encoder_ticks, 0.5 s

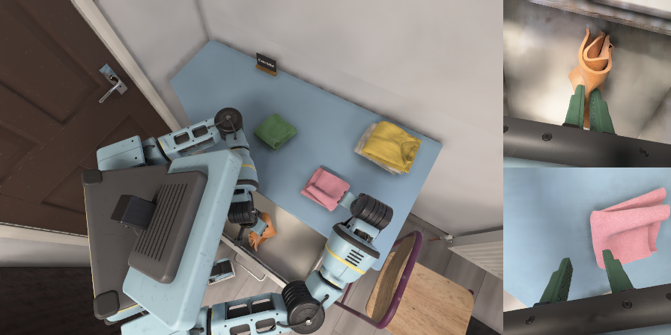R joints 112 16 -55 58 72 -95 5, 688 -120 912, 14 29 -95, -53 83 18, 43. L joints 120 9 -97 118 74 -79 143, 368 -54 804, 14 -15 -98, -52 83 -20, 9. Torso joints 323. Base. Camera 385 -210 1746, 5 39 -92, 93 -36 -10
3324,2231,1425,2712,2871,971,2105,43,3415,2153,948,3390,2889,1144,3676,9,323,0,0,2048

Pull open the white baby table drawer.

3324,2231,1425,2712,2871,971,2105,43,3363,2234,877,3510,2753,1172,3741,7,323,0,0,2048
